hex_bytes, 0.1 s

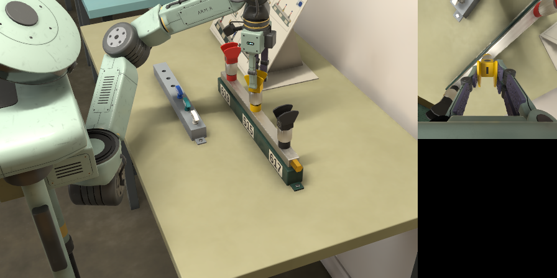R 88 747 1235, 0 100 0, 41 0 91, 32. Base. Camera 921, -3 61 79, 100 5 0

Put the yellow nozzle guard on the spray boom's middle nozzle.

7FF8027FA800800800A51800800800
